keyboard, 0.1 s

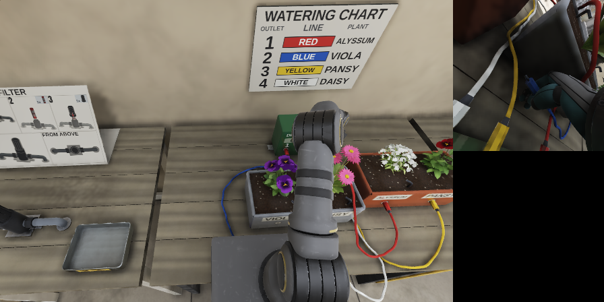R 306 694 435, -22 95 23, -15 20 -97, 0, tips 13 48 99, 19 40 104, 4 34 100. Base. Head -3 53. Camera 1558, 0 80 60, 100 0 0

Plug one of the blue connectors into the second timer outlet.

> z14 thumb 0 -10 1 index 0 7 0 middle 0 8 1
